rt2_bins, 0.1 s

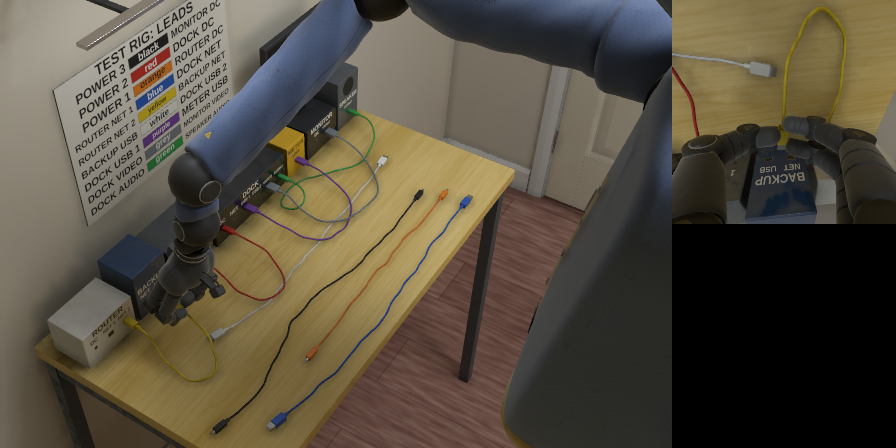R 849 21 62, 27 2 -96, 15 99 7, 3, tips 0 -15 159, 15 8 161, -15 13 161. Base. Camera -13 810 1370, 39 -61 -69, -84 -55 0

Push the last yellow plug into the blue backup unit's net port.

0 134 129 125 129 127 140 255 128 128 128 128 128 128 128 128 128 128 128 128
